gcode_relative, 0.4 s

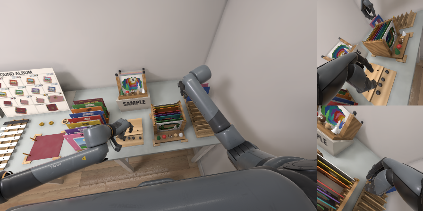R 578 -230 194, -20 -1 -98, 98 2 -20, 13, tips 17 32 123, 25 62 124, 6 61 124, -13 40 67. L 406 122 138, 0 -1 -100, -82 57 0, 12, tips 17 -26 123, 25 -67 124, 6 -43 74, -13 -40 66. Base. Head -8 55. Camera 122 -10 776, 57 -8 -82, -14 -99 0

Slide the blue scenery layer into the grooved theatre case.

T1 G91 G1 X53.9 Y-69.8 Z-12.1 A0.1 B-3.4 C-0.5 S12.2
